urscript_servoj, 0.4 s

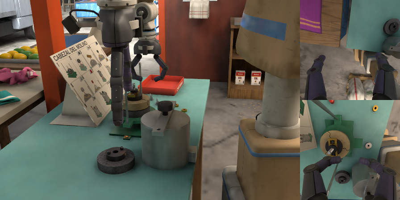R joints 95 31 -110 102 -71 0 -9, 378 -238 173, 0 1 -100, -98 18 0, 40, tips 0 -29 130, 0 28 131. L joints 121 44 -115 101 -84 21 -126, 392 339 328, 0 0 -100, 0 -100 0, 126, tips 0 75 146, 0 -74 147. Torso joints 600. Base. Camera 323 855 522, 4 -93 -36, -100 -4 -3
servoj([1.6519, 0.5438, -1.9277, 1.7832, -1.2363, -0.0023, -0.1641]) # right
rq_move(174) # right
set_thumb([0.000, -0.029, 0.130]) # right
set_index([0.000, 0.028, 0.131]) # right
servoj([2.1184, 0.7614, -1.9987, 1.7641, -1.4582, 0.3678, -2.2005]) # left
rq_move(0) # left
set_thumb([0.000, 0.075, 0.146]) # left
set_index([0.000, -0.074, 0.147]) # left
set_torso([0.600])
set_base([0.000, 0.000, 0.0000])

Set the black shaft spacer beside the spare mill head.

servoj([1.7119, 0.4835, -1.9808, 1.5311, -1.2249, 0.1298, 0.0393]) # right
rq_move(175) # right
servoj([2.1197, 0.7621, -1.9981, 1.7657, -1.4591, 0.3684, -2.1998]) # left
set_base([0.000, 0.000, -0.0001])
